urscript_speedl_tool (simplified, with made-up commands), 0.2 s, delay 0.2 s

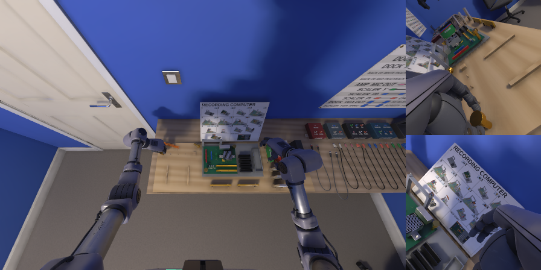R 331 680 212, 0 100 0, -26 0 97, 62, tips 15 8 124, 24 85 125, 5 85 125, -11 40 66, -27 38 59. L -276 871 267, 0 100 1, -100 0 -1, 9, tips 13 -29 124, 22 -62 125, 5 -44 72, -11 -40 64, -27 -38 58. Base. Head 0 66. Camera 926, 0 91 41, 100 0 0

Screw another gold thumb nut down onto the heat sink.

right: speedl(in_tool([0.000, 0.000, 0.000, 0.00, 0.00, 0.00]), a=5)
right: rq_move(91)
right: set_thumb([0.000, 0.000, 0.000])
right: set_index([0.000, 0.000, 0.000])
right: set_middle([0.000, 0.000, 0.000])
right: set_ring([0.000, 0.000, 0.000])
right: set_little([0.000, 0.000, 0.000])
left: speedl(in_tool([0.000, 0.000, 0.000, 0.00, 0.00, 0.00]), a=5)
left: rq_move(255)
left: set_thumb([0.000, 0.000, 0.000])
left: set_index([0.000, 0.000, 0.000])
left: set_middle([0.000, 0.000, -0.009])
left: set_ring([0.000, 0.000, -0.005])
left: set_little([0.000, 0.000, -0.008])
set_base([0.000, 0.000, 0.00])
set_head([0.00, 0.00])
